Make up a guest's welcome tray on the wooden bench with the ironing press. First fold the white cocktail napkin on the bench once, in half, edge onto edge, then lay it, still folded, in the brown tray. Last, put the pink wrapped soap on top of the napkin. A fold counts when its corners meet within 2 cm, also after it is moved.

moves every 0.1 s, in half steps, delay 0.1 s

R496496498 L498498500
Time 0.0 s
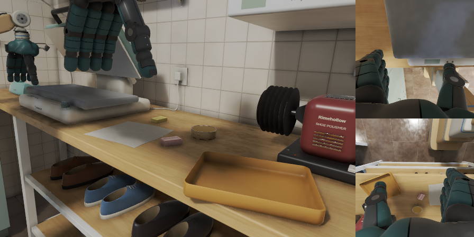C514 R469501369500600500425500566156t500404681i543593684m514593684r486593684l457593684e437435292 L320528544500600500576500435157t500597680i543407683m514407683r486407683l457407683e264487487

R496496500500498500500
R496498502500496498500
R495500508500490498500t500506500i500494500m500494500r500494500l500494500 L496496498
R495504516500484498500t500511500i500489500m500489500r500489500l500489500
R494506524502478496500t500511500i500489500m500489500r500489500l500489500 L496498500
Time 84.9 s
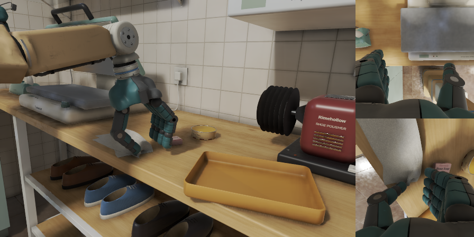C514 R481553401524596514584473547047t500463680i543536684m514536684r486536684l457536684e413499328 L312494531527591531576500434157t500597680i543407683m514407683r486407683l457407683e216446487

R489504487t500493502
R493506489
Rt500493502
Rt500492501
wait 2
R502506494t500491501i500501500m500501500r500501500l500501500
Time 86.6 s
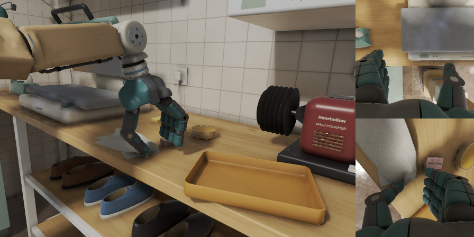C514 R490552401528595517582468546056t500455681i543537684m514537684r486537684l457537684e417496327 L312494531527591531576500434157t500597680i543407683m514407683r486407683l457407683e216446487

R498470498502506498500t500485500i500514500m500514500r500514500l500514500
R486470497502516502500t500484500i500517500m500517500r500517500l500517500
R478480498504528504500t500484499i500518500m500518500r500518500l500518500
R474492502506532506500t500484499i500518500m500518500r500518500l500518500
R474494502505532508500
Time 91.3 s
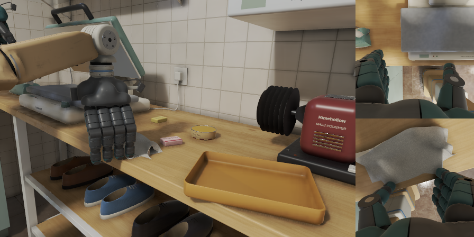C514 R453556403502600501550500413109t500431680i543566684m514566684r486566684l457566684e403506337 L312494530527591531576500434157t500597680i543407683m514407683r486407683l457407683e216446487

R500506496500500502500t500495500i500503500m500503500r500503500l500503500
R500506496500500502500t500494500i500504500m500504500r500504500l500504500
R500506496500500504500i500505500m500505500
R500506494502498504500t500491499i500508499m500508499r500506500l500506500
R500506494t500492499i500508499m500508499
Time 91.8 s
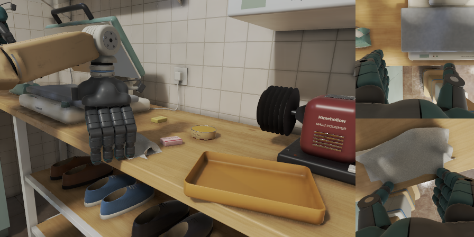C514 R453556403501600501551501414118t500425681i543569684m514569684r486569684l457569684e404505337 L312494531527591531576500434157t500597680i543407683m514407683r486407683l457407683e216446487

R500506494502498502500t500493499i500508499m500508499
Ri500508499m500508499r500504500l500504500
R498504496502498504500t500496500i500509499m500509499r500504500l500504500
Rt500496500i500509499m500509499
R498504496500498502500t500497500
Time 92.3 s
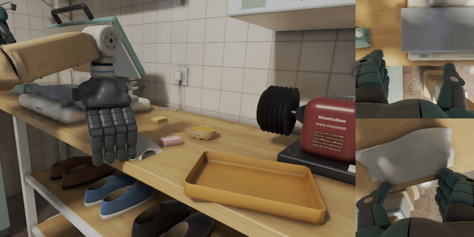C514 R453556403500600501552501415134t500418680i543578683m514578683r486578683l457578683e404505337 L312494530527591531576500434157t500597680i543407683m514407683r486407683l457407683e216446487

Rt500499500m500502500
Rt500501500i500503499m500499500
Rt500505502i500498501m500497501r500497501l500497501
Rt500509502i500496501m500496501r500496501l500496501
Rt500510502i500496501m500496501r500496501l500496501
hold
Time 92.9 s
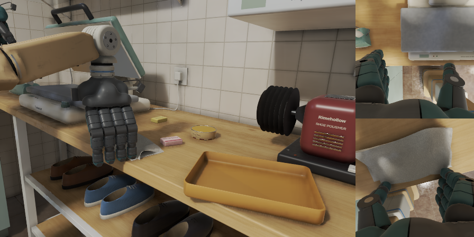C514 R453556403501600501553501415130t500421681i543577684m514577684r486577684l457577684e403505337 L312494530527591531576500434157t500597680i543407683m514407683r486407683l457407683e216446487

Rr500497500l500497500
Rt500503501i500499500m500499500r500499500l500499500
R498506498t500498500i500501500m500501500r500501500l500501500
Rt500492500i500506500m500506500r500506500l500506500
R498506500t500491499i500506500m500506500
R500506500500502502500t500491499i500506500m500505500
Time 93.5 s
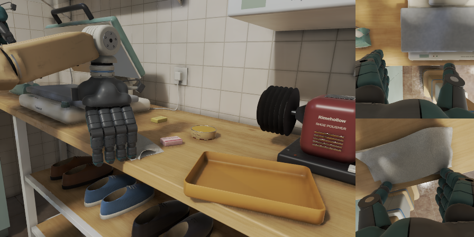C514 R453556404501600501553501415136t500418681i543580684m514580684r486580684l457580684e403505338 L312494530527591531576500434157t500597680i543407683m514407683r486407683l457407683e216446487

R500506500t500493499i500504500r500502500l500502500
Rt500492499i500506500m500503500r500503500l500503500
R498504498t500493499i500505499
R498504498i500505499
R498504498500502504500
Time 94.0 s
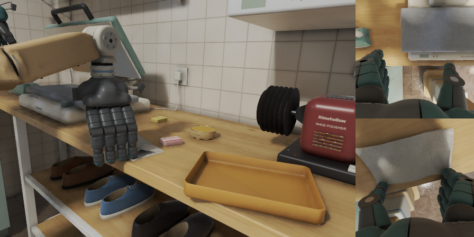C514 R453556405501600501552500415149t500409680i543585684m514585684r486585684l457585684e403506339 L312494531527591531576500434157t500597680i543407683m514407683r486407683l457407683e216446487

Rt500500501i500502500
Rt500506502i500499500m500499500r500499500l500499500
Rt500510503i500497501m500497501r500497501l500497501
Rt500513503i500496501m500496501r500496501l500496501
Rt500511503
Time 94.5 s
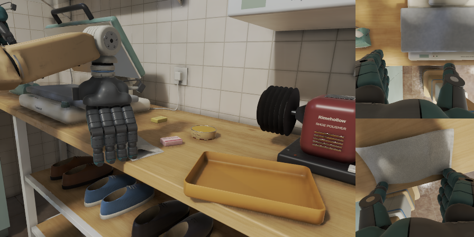C514 R453556405501600501552501414147t500411681i543584684m514584684r486584684l457584684e403506339 L312494530527591531576500434157t500597680i543407683m514407683r486407683l457407683e216446487

R498504496
R498498496500500502500t500504501
R498490494t500501500
R498478494500500500500t500499500
R497464490502502496500t500499500
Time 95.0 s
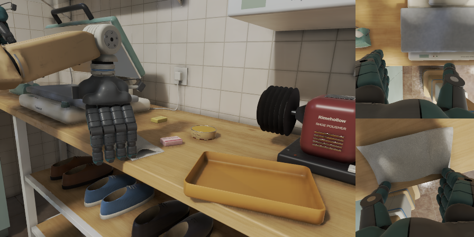C514 R453554404500600501552501414138t500418682i543581684m514581684r486581684l457581684e404505338 L312494531527591531576500434157t500597680i543407683m514407683r486407683l457407683e216446487

R494456477505506490500t500503501i500498500m500498500r500498500l500498500
R493454465509508487500t500501498i500498499m500498499r500498499l500498499
R491456463511506487500t500506498i500493499m500493499r500493499l500493499
R494464469509504489500t500498499i500501499m500501499r500501499l500501499
R497480484t500498499i500500499m500500499r500500499l500500499
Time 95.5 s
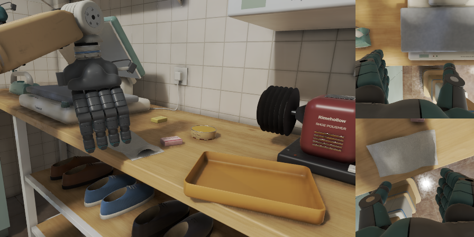C514 R451543398511599508547502412130t500421681i543577684m514577684r486577684l457577684e403504325 L312494530527591531576500434157t500597680i543407683m514407683r486407683l457407683e216445487

R500494494t500503499i500497500m500497500r500497500l500497500
R502500498500502500500t500503500i500498500m500498500r500498500l500498500
R500498498t500500499i500498500m500498500r500498500l500498500
R498498496500500500500t500499500
R500498496t500503500i500498500m500498500r500498500l500498500
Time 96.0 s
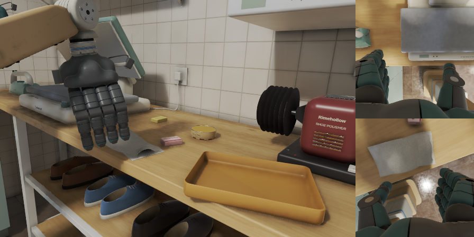C514 R451543397512599508546502411129t500421681i543576683m514576683r486576683l457576683e402503324 L312494531527591531576500434157t500597680i543407683m514407683r486407683l457407683e216446487

R504500500500498502500t500501500i500499500m500499500r500499500l500499500
Rt500504500i500498500m500498500r500498500l500498500
Rt500499500i500499500m500499500r500499500l500499500
Rt500503500i500498500m500498500r500498500l500498500
Rt500501500i500499500m500499500r500499500l500499500
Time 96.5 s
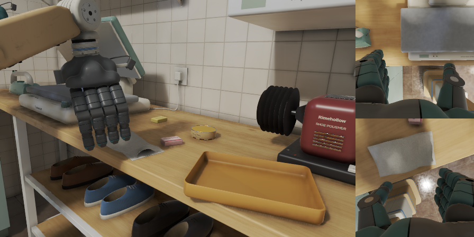C514 R452543398511599508547502412125t500423681i543574683m514574683r486574683l457574683e403503325 L312494531527591531576500434157t500597680i543407683m514407683r486407683l457407683e216446487

R502500500t500501500
R507502509498496502500
R516506523498492504500
R529512540496486506500
R536516551493482508500
R536516553493482508500
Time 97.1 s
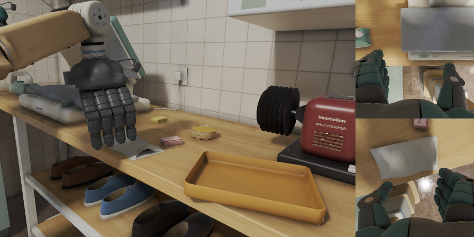C514 R455545403508599507552501415124t500424681i543573683m514573683r486573683l457573683e406503332 L312494530527591531576500435157t500597680i543407683m514407683r486407683l457407683e216446487

R534516551493484508500
R532514547494484506500
R525514538496488504500
R516518521498492502500
R507520509
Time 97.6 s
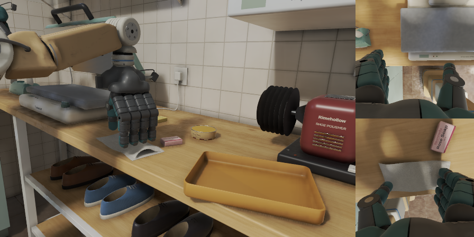C514 R464551417500600500565501424124t500424681i543573683m514573683r486573683l457573683e414500353 L312494531527591531576500434157t500597680i543407683m514407683r486407683l457407683e215445487

R502522500
R500520498
R500516496
R500508498
hold
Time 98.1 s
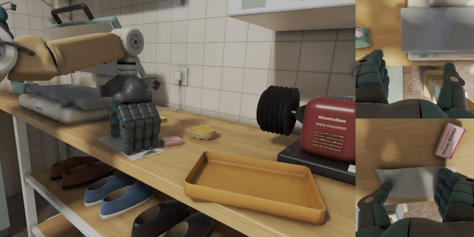C514 R465556418500600500566500425124t500424681i543573683m514573683r486573683l457573683e413501354 L312494530527591531576500434157t500597680i543407683m514407683r486407683l457407683e215445487

hold
hold
R500504498
R500506498500500500500
R500506502498506498500
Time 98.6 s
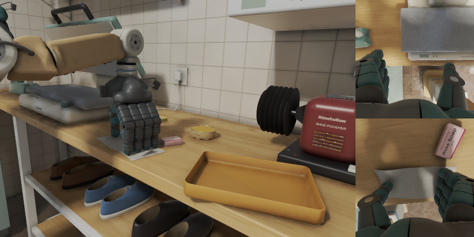C514 R465556418500600500566500425124t500424681i543573683m514573683r486573683l457573683e413500354 L312494530527591531576500434157t500597680i543407683m514407683r486407683l457407683e216446487

R500506506498512498500
R499508512498518498500
R499508514498526498500
R497508516498528500500
R499508516498528500500
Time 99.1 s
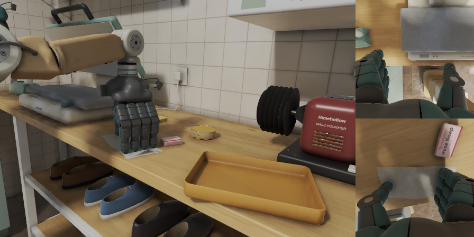C514 R465556422500600500552500415124t500423680i543573683m514573683r486573683l457573683e413500358 L312494531527591531576500434157t500597680i543407683m514407683r486407683l457407683e216446487

R499508516498528498500l500500501
R499508514498528498500
R501508510498530498500
R501508510498530500500r500500501
R501508510498528500500
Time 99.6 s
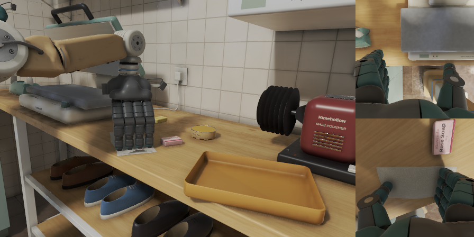C514 R465556427500600500529500404125t500423680i543574683m514574683r486574683l457574683e413499363 L312494530527591531576500434157t500597680i543407683m514407683r486407683l457407683e216446487

R501508510498526500500r500499501
R502508506498522498500i500499500
R500508504498516498500
R500508500498510500500l500499501
hold
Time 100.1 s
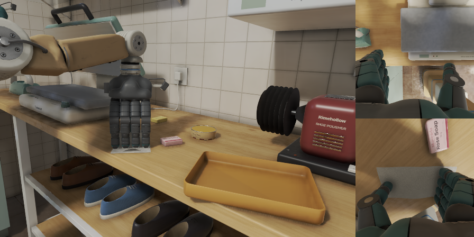C514 R466556429500600499514499401125t500423680i543574684m514574684r486574684l457574684e414498365 L312494530527591531576500434157t500597680i543407683m514407683r486407683l457407683e216446487

hold
R498508494l500498501
Rm500498501r500498501
R500508496498508500500
R500508496498516500500
R500508498498524500500m500498500r500498500
R502508500498532500500
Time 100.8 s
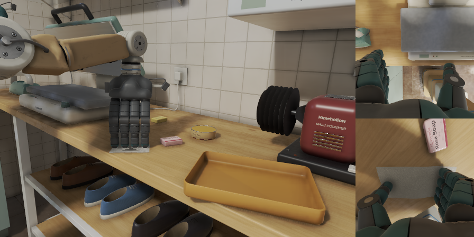C514 R466556430500600499508499400124t500423680i543574684m514574684r486574684l457574684e414498366 L312494530527591531576500434157t500597680i543407683m514407683r486407683l457407683e216446487

R502508500500536500500
R502508498500536500500l500499500
R502508494498536500500
R503508490498534500500
R503508486500534500500
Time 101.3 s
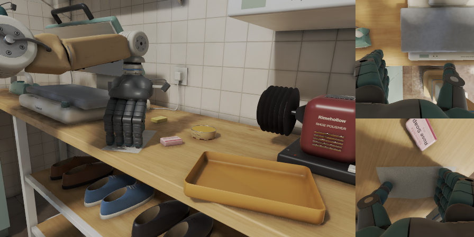C514 R467556431500600499479499402124t500423680i543573684m514573684r486573684l457573684e415497367 L312494530527591531576500434157t500597680i543407683m514407683r486407683l457407683e216446487

R503508484500534500500
R501508482498532500500
R499508482498530500500m500500499r500500499
R500508478500530502500t500501500l500501500
R498508474500528502500r500501500
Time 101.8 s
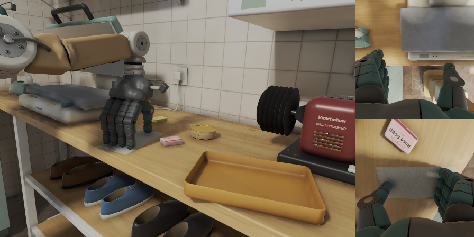C514 R468556428500600499451499413124t500423680i543573683m514573683r486573683l457573683e415497364 L312494530527591531576500434157t500597680i543407683m514407683r486407683l457407683e216445487

R496508472498526500500m500501500
R494508469498522500500
R490508469500514502500
R486508471500508502500t500502500
R486506475
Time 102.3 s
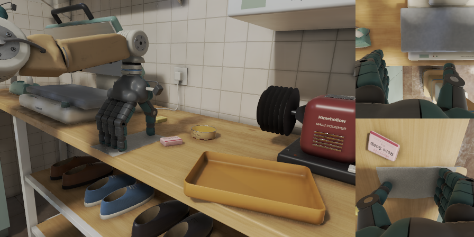C514 R467556423499600500436499423125t500422680i543573683m514573683r486573683l457573683e414499359 L312494531527591531576500434157t500597680i543407683m514407683r486407683l457407683e216445487

R489508481498502500500t500503501
R493508487
Rm500501500r500501500
Rt500503501l500501500
hold
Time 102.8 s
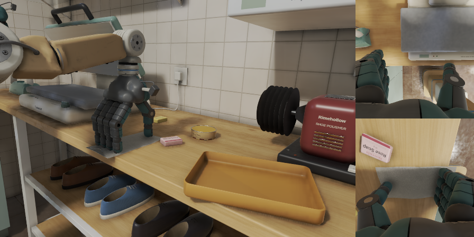C514 R466556421500600499435499424125t500422680i543573683m514573683r486573683l457573683e413500357 L312494531527591531576500434157t500597680i543407683m514407683r486407683l457407683e216445487

R497506492
R497498492t500504501
R497488492
R496474494500502500500
R496464494t500504500i500497500m500497500r500497500l500497500
R493470485504500496500t500507500i500491500m500491500r500491500l500491500
R488482479508500495500t500511500i500488500m500488500r500488500l500488500
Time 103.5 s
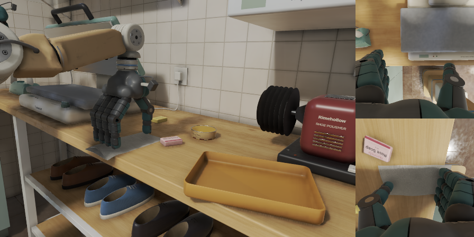C514 R465552420500600499435499424122t500426681i543573683m514573683r486573683l457573683e414500356 L312494530527591531576500434157t500597680i543407683m514407683r486407683l457407683e215445487

R480490474508500495500t500511500i500488500m500488500r500488500l500488500
R480492472509500493500t500511500i500488500m500488500r500488500l500488500
R480494472511500491500t500511500i500488500m500488500r500488500l500488500
R480494472511500493500t500511500i500488500m500488500r500488500l500488500
R480494472509500493500t500511500i500488500m500488500r500488500l500488500
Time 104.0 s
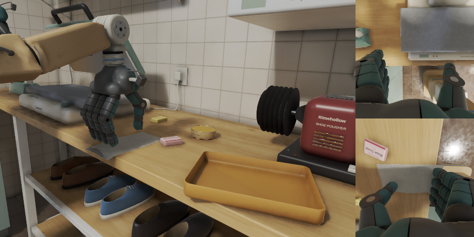C514 R460549414508599508435511425087t500440681i543554683m514554683r486554683l457554683e407504341 L312494530527591531576500434157t500597680i543407683m514407683r486407683l457407683e216445487

R482494473509500493500t500511500i500495500m500495500r500495500l500495500
R482496473509500493500t500505500i500495500m500495500r500495500l500495500
R482494475511500493500t500505500
R480494474511500493500t500502500i500499500m500499500r500499500l500499500
R480494474509500493500t500506499i500498500m500498500r500498500l500498500
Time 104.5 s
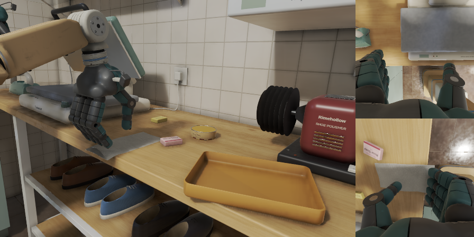C514 R455547408515597517436523426068t500450681i543544684m514544684r486544684l457544684e399506328 L312494530527591531576500434157t500597680i543407683m514407683r486407683l457407683e216445487

R480494474509500493500t500501500i500499500m500499500r500499500l500499500
R480496474511500493500t500504500i500498500m500498500r500498500l500498500
R484502475511500493500t500501500i500500499m500500499r500500499l500500499
R488512479511500491500i500501500m500501500r500501500l500501500
R491524485513500489500i500501500m500501500r500501500l500501500
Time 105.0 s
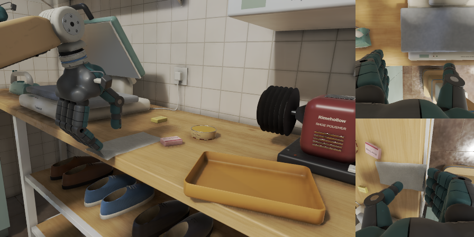C514 R450547402522594526439534429064t500453681i543543683m514543683r486543683l457543683e389506316 L312494530527591531576500434157t500597680i543407683m514407683r486407683l457407683e216446487

R495536492513500489500
R496542494513500489500
R498542494513500489500
R498532494513500489500
R498522494509500493500
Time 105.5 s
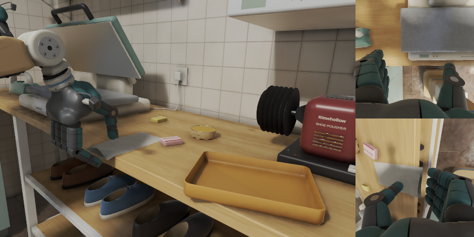C514 R449558400532588536443548434065t500453680i543544683m514544683r486544683l457544683e375507311 L312494531527591531576500435157t500597680i543407683m514407683r486407683l457407683e216446487

R498510496
hold
hold
R504498502
R508498507
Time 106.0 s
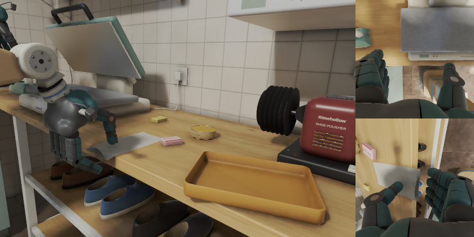C514 R448560400533586539444551435065t500453680i543544683m514544683r486544683l457544683e374507311 L312494531527591531576500434157t500597680i543407683m514407683r486407683l457407683e216446487

R513498513
R519498518502500498500t500503500i500497500m500497500r500497500l500497500
R519496520t500502500i500499500m500499500r500499500l500499500
R515496515500500500500t500505499i500498500m500498500r500498500l500498500
R509494509498500502500t500505500i500496500m500496500r500496500l500496500
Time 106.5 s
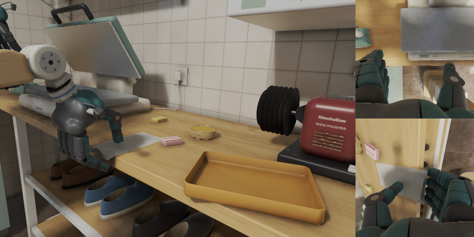C514 R453560405534585539444552435062t500455681i543543683m514543683r486543683l457543683e378508315 L312494531527591531576500434157t500597680i543407683m514407683r486407683l457407683e216446487

R502494500t500505500i500495500m500495500r500495500l500495500
R498492496498500502500t500505500i500495500m500495500r500495500l500495500
R498494494498500504500t500505500i500495500m500495500r500495500l500495500
R498494496498500504500t500505500i500495500m500495500r500495500l500495500
R498494494t500505500i500495500m500495500r500495500l500495500
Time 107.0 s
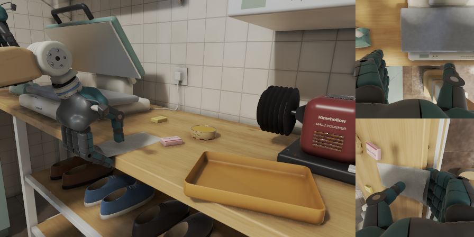C514 R453559405532587537443549434050t500461680i543536683m514536683r486536683l457536683e380508316 L312494530527591531576500434157t500597680i543407683m514407683r486407683l457407683e216446487

R498494496498500502500t500505500i500495500m500495500r500495500l500495500
R496494494496500504500t500505500i500495500m500495500r500495500l500495500
Rt500501500i500499500m500499500r500499500l500499500
R498496496498500502500t500504499i500499500m500499500r500499500l500499500
R496496494496500504500t500504500i500496500m500496500r500496500l500496500
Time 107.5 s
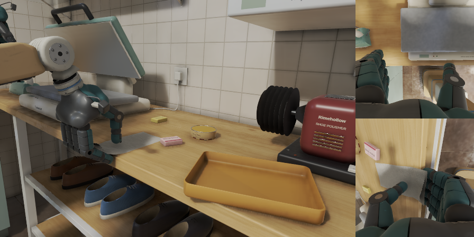C514 R452558405530589535442546433038t500466680i543530683m514530683r486530683l457530683e381508316 L312494531527591531576500434157t500597680i543407683m514407683r486407683l457407683e216446487

R496494494t500505500i500495500m500495500r500495500l500495500
R496496494498500502500i500495500m500495500r500495500l500495500
R496498494496500504500t500504500i500495500m500495500r500495500l500495500
R498498496496500506500t500504500i500495500m500495500r500495500l500495500
R500498496494500506500t500504500i500496500m500496500r500496500l500496500
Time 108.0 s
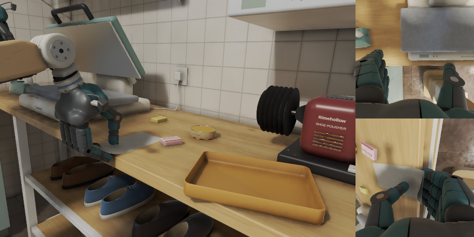C514 R451557404527591531441542431027t500471680i543524683m514524683r486524683l457524683e383508318 L312494530527591531576500434157t500597680i543407683m514407683r486407683l457407683e216446487

R500498498487500511500t500504500i500497500m500497500r500497500l500497500
R502498500481500517500t500501500i500499500m500499500r500499500l500499500
R506496502476500520500t500503499i500499500m500499500r500499500l500499500
R506496502474500522500t500504500i500496500m500496500r500496500l500496500
R506492504476500520500
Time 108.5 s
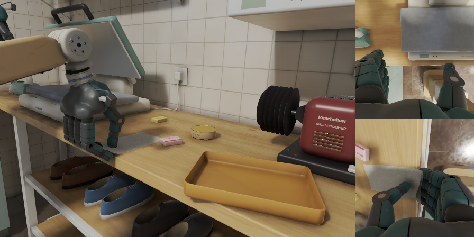C514 R452557404515597517436522426020t500475680i543520683m514520683r486520683l457520683e394508329 L312494531527591531576500434157t500597680i543407683m514407683r486407683l457407683e216446487

R506494504478500518500i500495500m500495500r500495500l500495500
R504496502485500515500t500504500i500495500m500495500r500495500l500495500
R504498502489500511500i500495500m500495500r500495500l500495500
R504498502491500507500t500504500i500495500m500495500r500495500l500495500
Ri500495500m500495500r500495500l500495500
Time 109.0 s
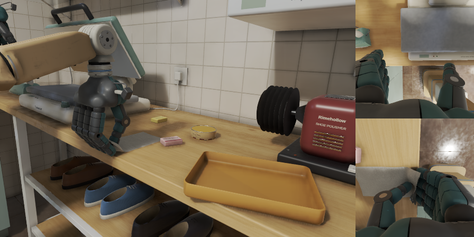C514 R453556405502600502435502424008t500479680i543513683m514513683r486513683l457513683e403506340 L312494530527591531576500434157t500597680i543407683m514407683r486407683l457407683e216445487

R500500498498500502500t500503501i500495500m500495500r500495500l500495500
R500500498t500503501i500495500m500495500r500495500l500495500
Rt500504500i500495500m500495500r500495500l500495500
Rt500500499i500494500m500494500r500494500l500494500
Rt500505498i500498499m500498499r500498499l500498499
